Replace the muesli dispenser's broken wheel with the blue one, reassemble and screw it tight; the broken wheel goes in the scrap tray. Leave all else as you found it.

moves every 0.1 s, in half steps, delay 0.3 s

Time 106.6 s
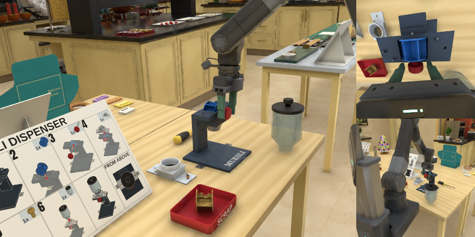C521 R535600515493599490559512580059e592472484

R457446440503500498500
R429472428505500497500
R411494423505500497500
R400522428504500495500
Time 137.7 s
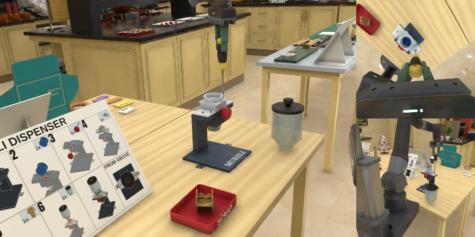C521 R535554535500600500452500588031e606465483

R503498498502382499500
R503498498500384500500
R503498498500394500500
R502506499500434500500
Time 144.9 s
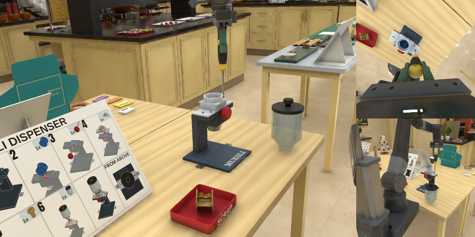C521 R535555535500600500522500598031e605465484

R503506501499620503500
R502506499501620502500
R502506499500620500500
R502506499501620502500
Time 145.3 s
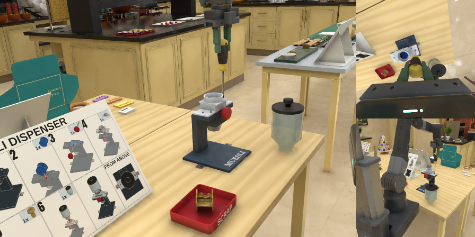C521 R536555535500600500590500544031e605465484

R503506501501620502500
R502506499501620502500
R502506499500620500500
R502506499500618500500
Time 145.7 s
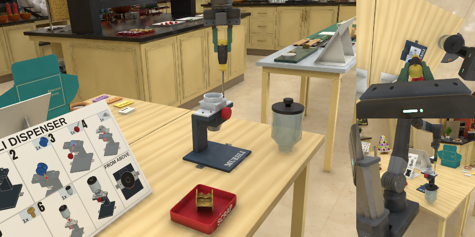C521 R536555535500600500591500458031e606465484

R502504499501610502500
R503498498501570502500
R502494499501518502500
R502492499500456500500
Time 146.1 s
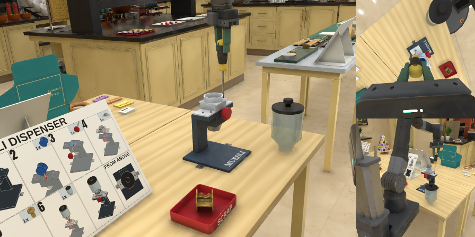C521 R536555535500600500527500404031e606465484

R501494502500410500500
R501498502500390500500
R502498499500384500500
R502498499500382500500
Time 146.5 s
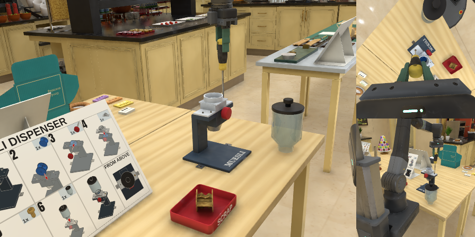C521 R536554535500600500550500413031e606465483

R502498499500382500500
R500498500500382500500
R500498500500382500500
R502498499500382500500
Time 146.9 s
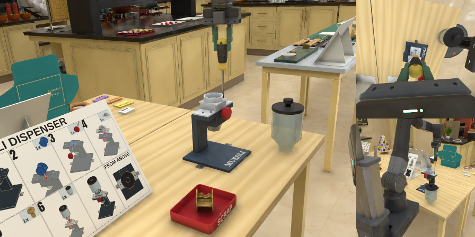C521 R536554535500600500599500484031e606465484

R502498499500382500500
R501498497500382500500
R501498497500382500500
R501498497501382502500
